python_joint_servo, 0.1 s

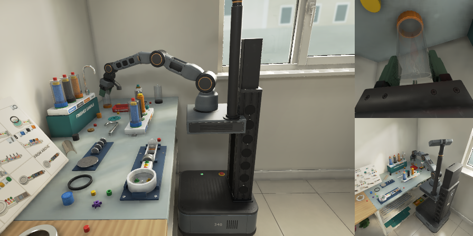R joints 13 58 48 0 49 0, 739 -161 100, 41 -10 -91, 24 97 0, 55. Torso joints 444. Base. Camera 166 1244 427, 5 -94 -35, -100 -4 -4
arm.servo_j([0.233, 1.007, 0.834, 0.001, 0.863, 0.006])
arm.gripper.move(0.055)
torso.move(0.444)
base.move(0.000, 0.000, 0.000)

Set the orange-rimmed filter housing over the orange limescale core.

arm.servo_j([0.231, 0.985, 0.856, 0.000, 0.862, 0.009])
arm.gripper.move(0.046)
